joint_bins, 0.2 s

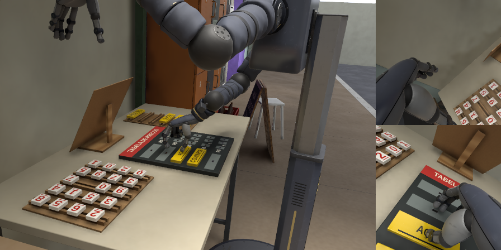R joints 29 -7 -92 84 -13 -75 92, 330 224 901, 5 23 -97, 98 17 9, 42, tips 15 18 125, 24 75 125, 6 75 126, -10 41 65, -22 39 59. L joints 2 73 37 99 76 -92 -1, 436 555 1291, 0 0 -100, -100 0 0, 96, tips 15 12 123, 21 -106 124, 4 -106 125, -13 -107 122, -28 -104 102. Torso joints 879. Base. Camera -164 1169 1344, 40 -86 -32, -89 -44 6

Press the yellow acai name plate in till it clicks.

126 127 127 119 125 136 131 111 128 128 128 128 128 128 128 128 128 128 127 129 128 128 128 128 129 126 126 128 129 127 255 128 128 128 128 128 128 128 128 128 128 128 128 128 128 128 128 128 128 128
